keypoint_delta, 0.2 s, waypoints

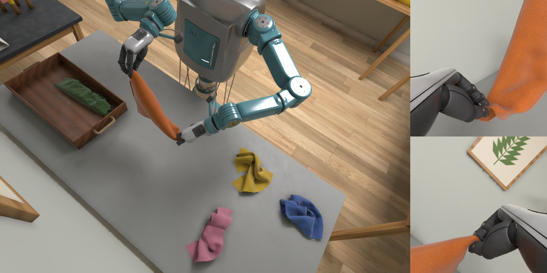R -180 563 528, -29 87 -40, -52 -50 -69, 0, tips 14 38 125, 21 48 125, 4 45 125. L -3 770 408, -40 89 22, 73 16 66, 0, tips 14 -37 125, 22 -50 126, 4 -50 125. Base. Camera 1792, 10 87 48, 99 -12 0

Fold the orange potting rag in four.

R500500500502502503498498497t503516495i499490495m501497498 L500500500499500501499500501t502483494i498511495m501504498 B500500500
